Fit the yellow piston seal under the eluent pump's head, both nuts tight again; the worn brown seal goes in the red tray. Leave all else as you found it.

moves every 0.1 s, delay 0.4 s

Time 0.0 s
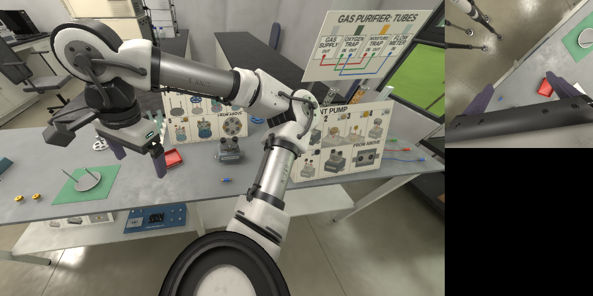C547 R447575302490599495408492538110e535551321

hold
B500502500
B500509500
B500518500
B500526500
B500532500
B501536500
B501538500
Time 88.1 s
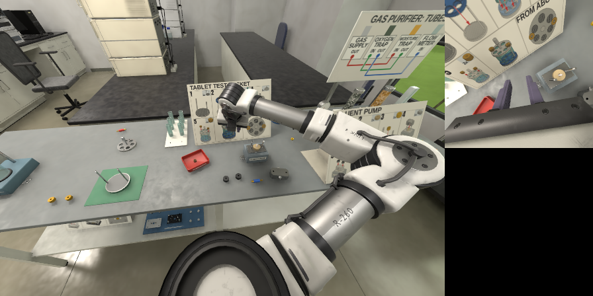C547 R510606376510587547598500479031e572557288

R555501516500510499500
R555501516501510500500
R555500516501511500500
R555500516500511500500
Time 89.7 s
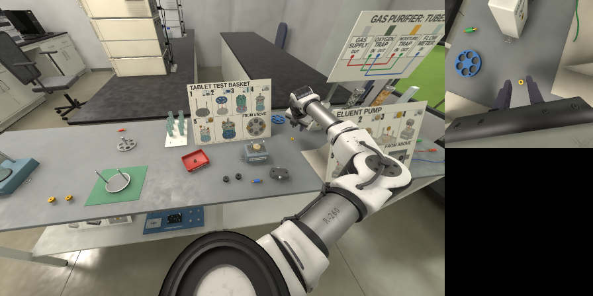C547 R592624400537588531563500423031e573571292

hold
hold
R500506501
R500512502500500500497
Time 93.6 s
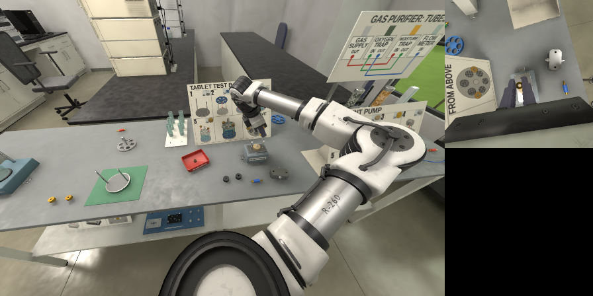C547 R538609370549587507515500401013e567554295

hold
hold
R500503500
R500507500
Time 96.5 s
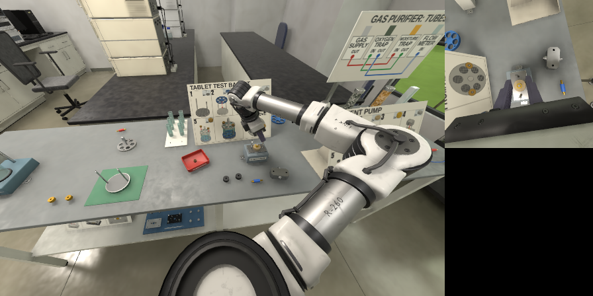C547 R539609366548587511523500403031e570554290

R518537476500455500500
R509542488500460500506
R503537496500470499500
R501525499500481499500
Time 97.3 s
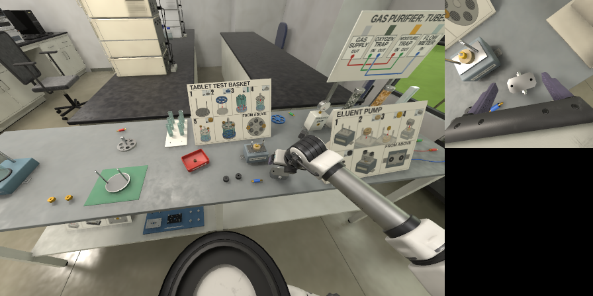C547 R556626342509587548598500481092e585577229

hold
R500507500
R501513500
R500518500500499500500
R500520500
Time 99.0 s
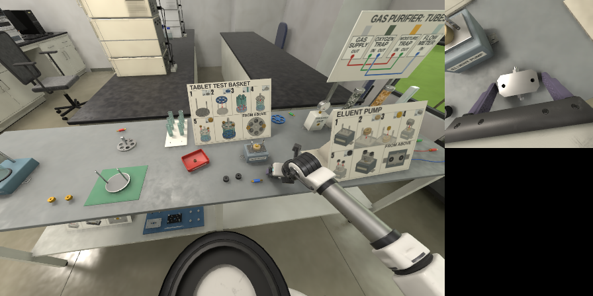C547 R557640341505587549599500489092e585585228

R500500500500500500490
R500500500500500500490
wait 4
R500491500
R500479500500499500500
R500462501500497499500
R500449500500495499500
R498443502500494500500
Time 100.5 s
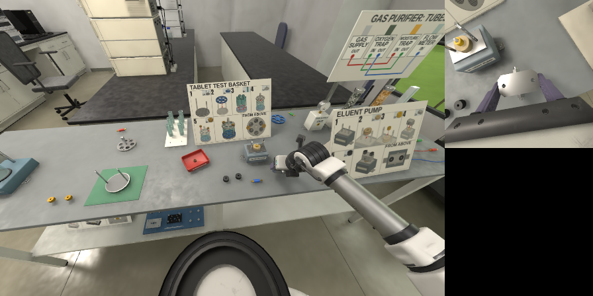C547 R556627341504588548600499493074e585577228

R466492542501493500500
R467498542501494500500
R470502538501495500500
R480509525501497500500
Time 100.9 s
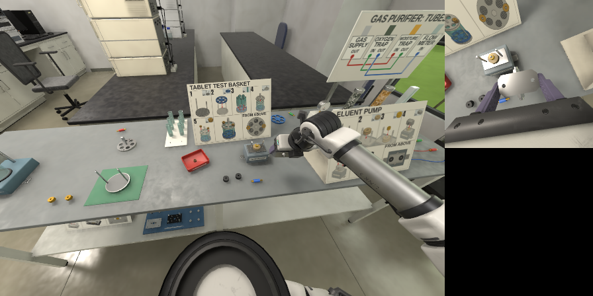C547 R551609349498588548600500504074e585568237

R491513511
R498509502
R500503500
hold
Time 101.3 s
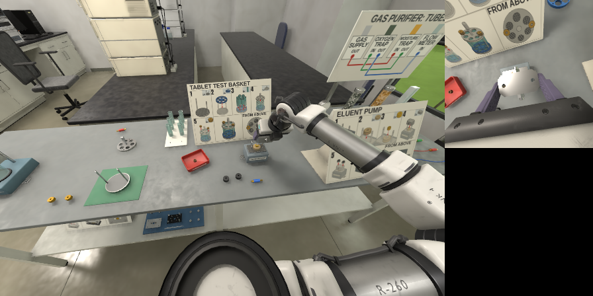C547 R537607366494588548599500513074e584565259

hold
R500501499
R500503498
R500505499
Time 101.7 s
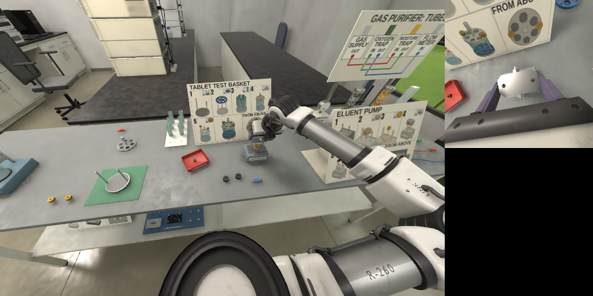C547 R534612369494587548599500514074e584567262

R500504499
hold
hold
hold
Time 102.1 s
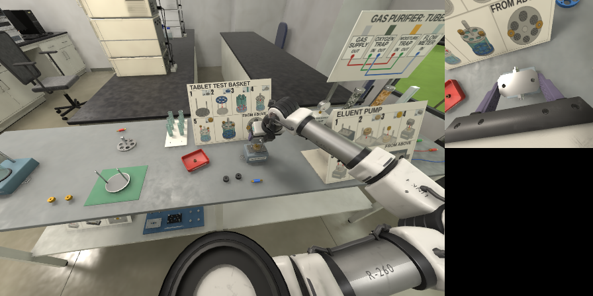C547 R534613369494587548599500514074e584568262

R501504500
R501510500
R500513499500500500500
R500513499
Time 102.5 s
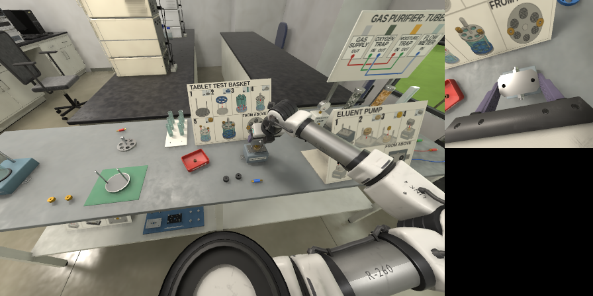C547 R534614369494587548599500514074e584568262

R501510499
R501508499
hold
hold
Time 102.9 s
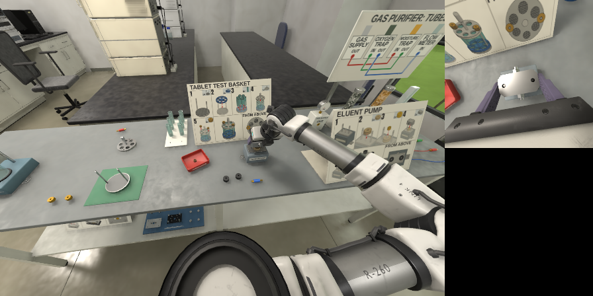C547 R534619369493587548599500514074e584570262

R500502500500500500518
hold
hold
R500501500
hold
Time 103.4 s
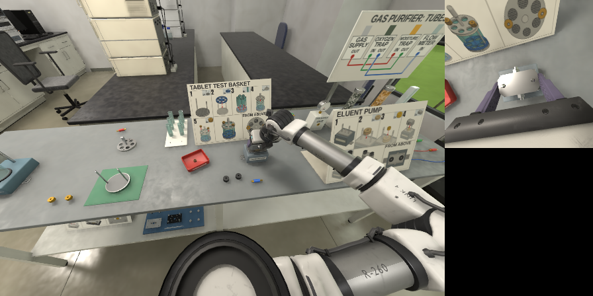C547 R534622369493587549599500514074e585572262

hold
R500490499
R500479499499499500500
R497467496498496500497
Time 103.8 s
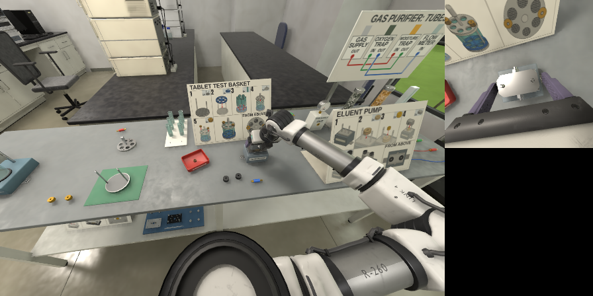C547 R534622369493587549599500514092e585573262

R492463490497491499500
R482476474493478497500
R472494459489465496500
R466504452487458494480
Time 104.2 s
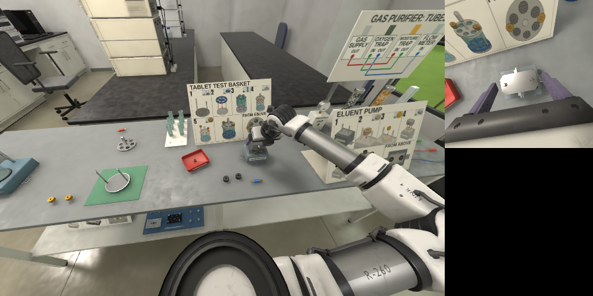C547 R534617369493588548599500515092e584570262

R465508452487456491467
R468518457488453488500
R473530463490450486486
R483543476492452485500
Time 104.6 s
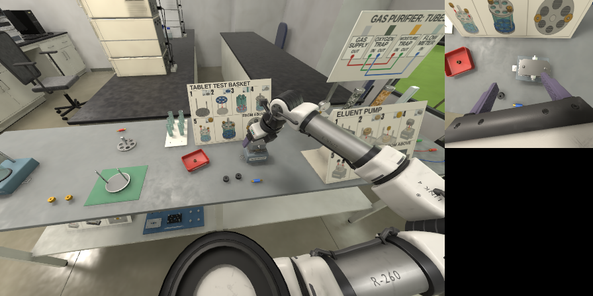C547 R526609356482593533587499550082e584566261

R491548488495457486496
R497540496497468489500
R499527499499479493500e497510514
R500513500500490497500
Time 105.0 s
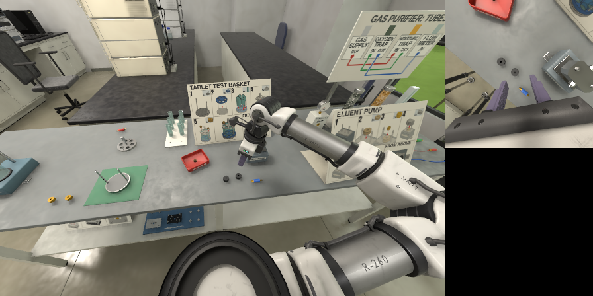C547 R514618339487599506535499594046e583566267

hold
hold
R500500500
hold
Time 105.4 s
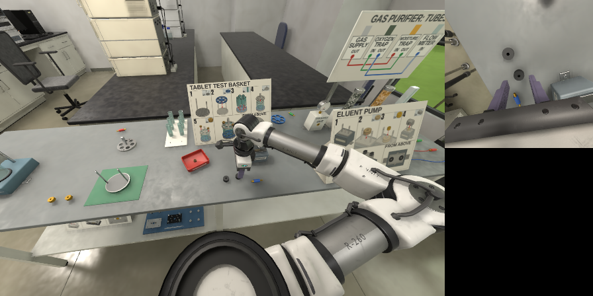C547 R513633337500600500494500600042e580570277

hold
R500509500
R499518501
R499522501
R500519500
R500511500
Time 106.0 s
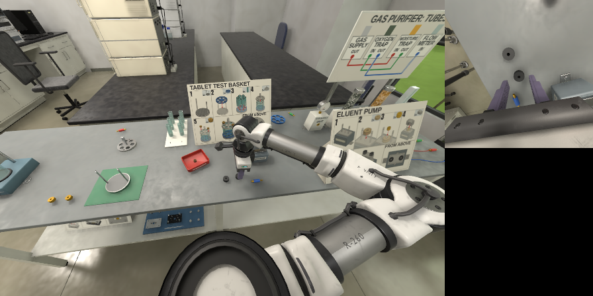C547 R513633337500600500493500600042e580571277

hold
R500500500
R500500500500500500460
R500500500500500500460
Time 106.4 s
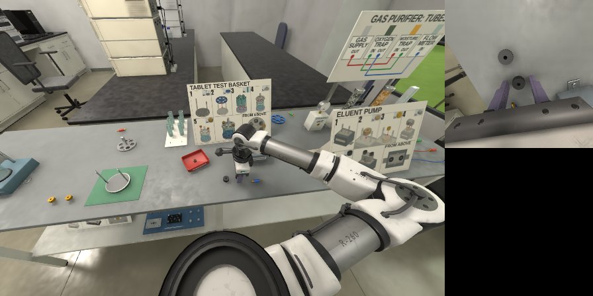C547 R512642337500600500493500600042e580575278

R500500500500500500460
hold
R500500500500500500471
hold
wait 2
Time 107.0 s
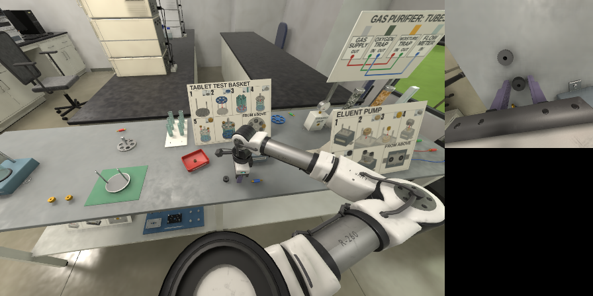C547 R512642338500600500493500600029e580575278

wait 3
R500491500500498500500
R500481500500495500500
R500468500500487500500
R501459500500477500500
R503451502500469500500
R505450505500465500500
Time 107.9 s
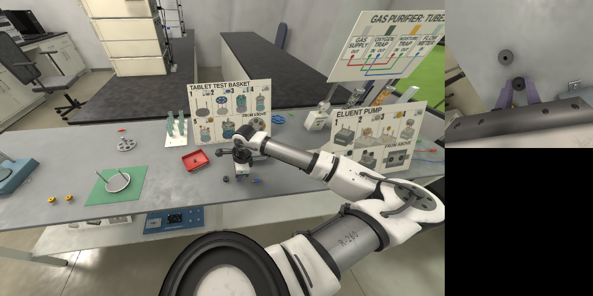C547 R512641338500600500492500600025e580575278

R514457515500462499500
R523468526500460499500
R531481534499462500500
R535492537499465500500e497502509
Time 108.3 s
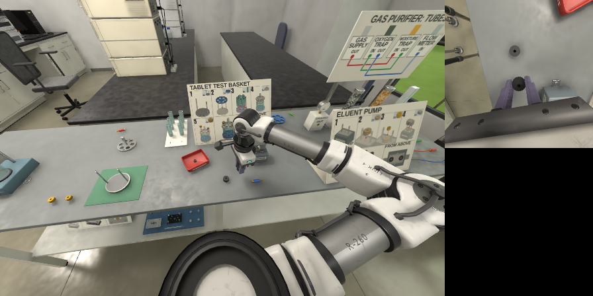C547 R513625338500600500463499593025e580567276

R536497539500466499500e495495510
R536498540501467499500e494498513
R534501537501470499500e494504515
R530506532501474500500e495507513
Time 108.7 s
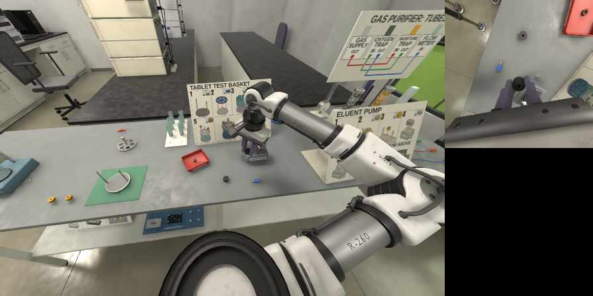C547 R521610348499600500420500560025e579565279

R519511521501483499500
R509514510501492499500
R502510503
R500505500500500500500
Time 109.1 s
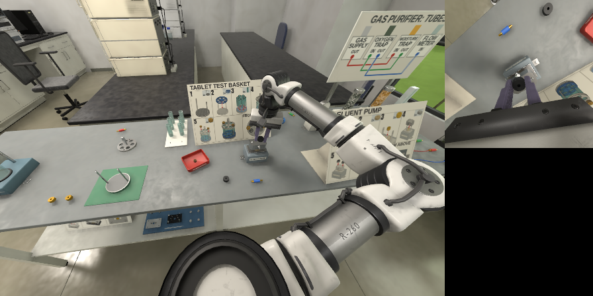C547 R536609364499600499401500517025e577566284

hold
hold
R500503500
R500505500
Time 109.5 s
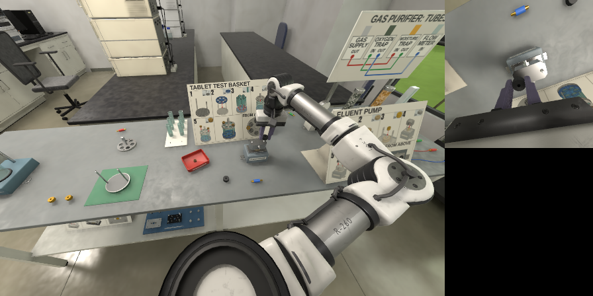C547 R541613369500600500400500501025e576568286

R500506500
R500506500
hold
hold
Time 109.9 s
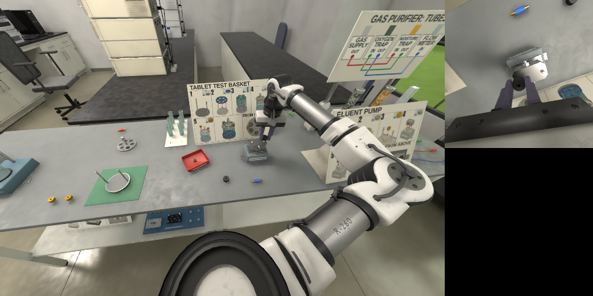C547 R541614369500600500400500501025e576568286

hold
R500501500499524500500
R500501500499548500500
R500501500500558500500
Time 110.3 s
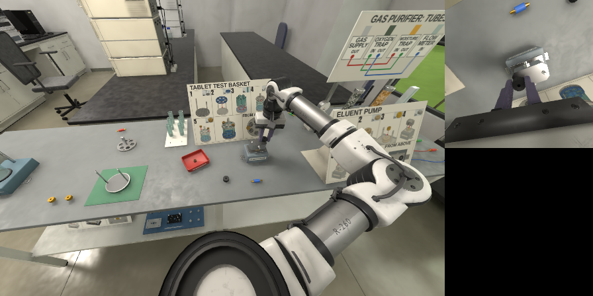C547 R541616369500600500400500501025e576569286

R500501500500559500500
R500501500500559500500
R500501500500559501500
R500501500500559501500
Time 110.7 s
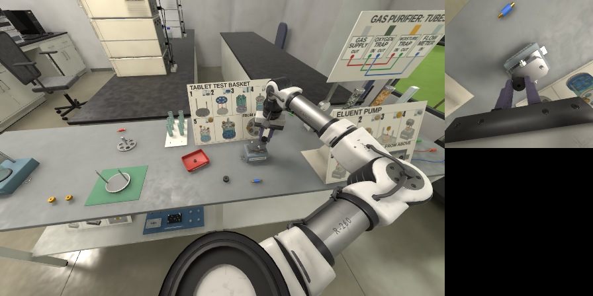C547 R541616370500600500406500534025e576568287

R500501500500560500500
R500501500500560500500
R500501500500559500500
R500501500500559500500
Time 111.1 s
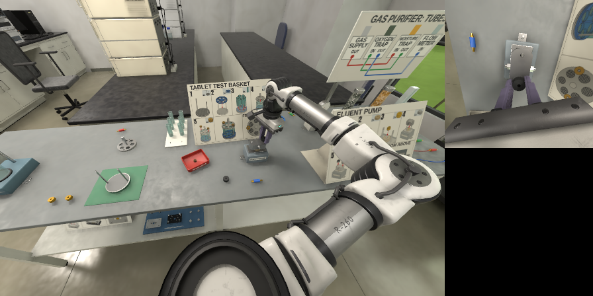C547 R541616370500600500463500593025e576565286

R500501500500559500500
R500500500500559500500
R500500500500559500500
R500500500500560500500
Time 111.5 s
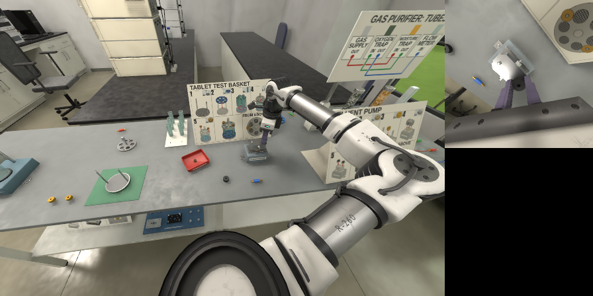C547 R541616370500600500547500588025e575561286

R500500500500560500500
R500500500500559500500
R500500500500559500500
R500500500500559500500e500499500
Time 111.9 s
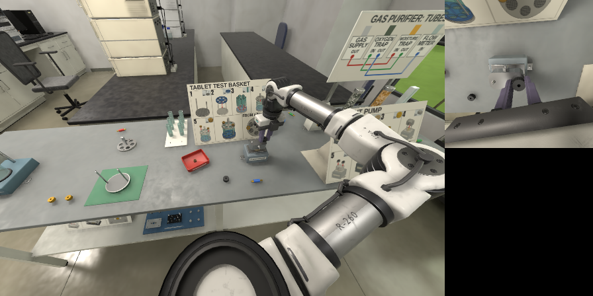C547 R541616370500600500597500522025e574557285

R500500500500559500500e502504499
R499500500500559500500
R499500500500559500500e500501500
R500500500500559500500
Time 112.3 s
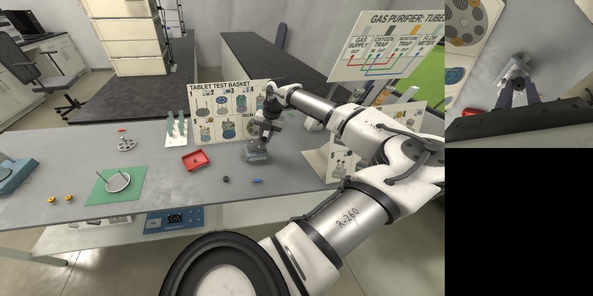C547 R541616370500600500580500441025e572551285

R500500500500555501500e499497500
R500500501500536500500
R499500501500514500500
hold
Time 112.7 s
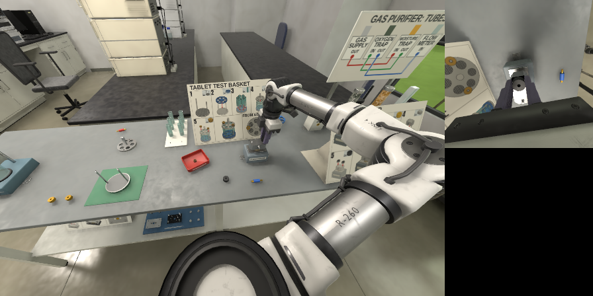C547 R541616370500600500508500400025e572552285

hold
R500500501500500500510
R500500501500500500508
hold
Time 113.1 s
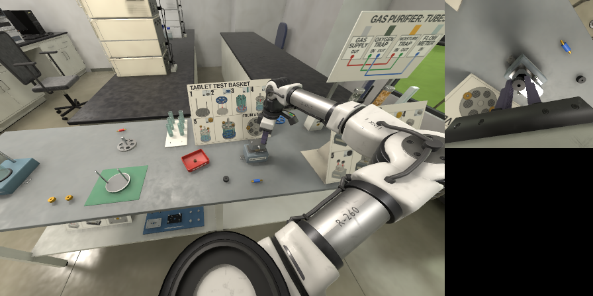C547 R541616370500600500456500410025e572550285

hold
R500500500500496500500
R500500499500476500500
R500500500500454500500
R500500500500443500500
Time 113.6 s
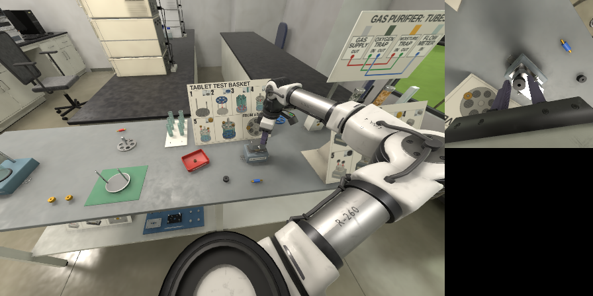C547 R541616370500600500456500410034e572550285

R500500500500441500500
R500500499500441500500
R500501500500441500500
R500500500500441500500
